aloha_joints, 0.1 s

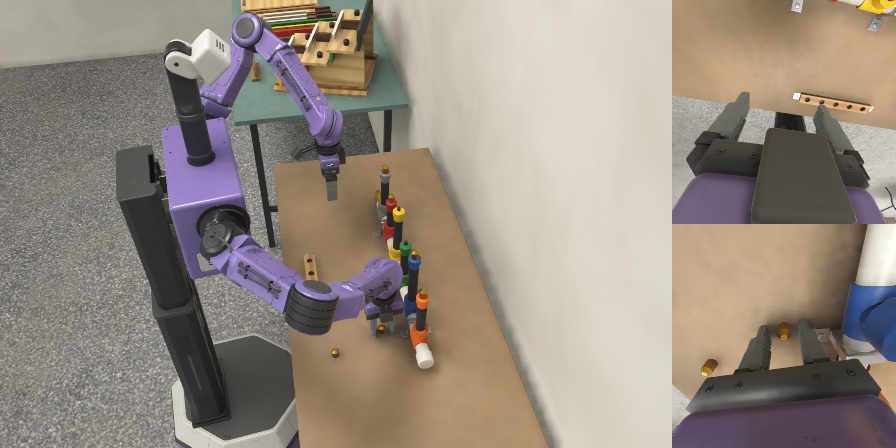R joints 118 64 34 117 68 68 -57, 415 -310 818, 0 0 -100, 100 -5 0, 40. L joints 143 23 51 120 -29 -72 81, 380 65 1020, 0 0 -100, -13 -99 0, 94. Torso joints 747. Base. Camera 93 -1251 2146, 16 71 -69, 97 -26 -4
[2.498, 0.408, 0.897, 2.097, -0.512, -1.261, 1.422, 0.99, 2.057, 1.122, 0.597, 2.049, 1.188, 1.190, -1.004, 0.43, 0.747, 0.000, 0.000, 0.000]

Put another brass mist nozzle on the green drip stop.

[2.498, 0.408, 0.897, 2.097, -0.512, -1.261, 1.422, 0.99, 2.058, 1.124, 0.596, 2.052, 1.185, 1.190, -1.001, 0.00, 0.747, 0.000, 0.000, 0.000]
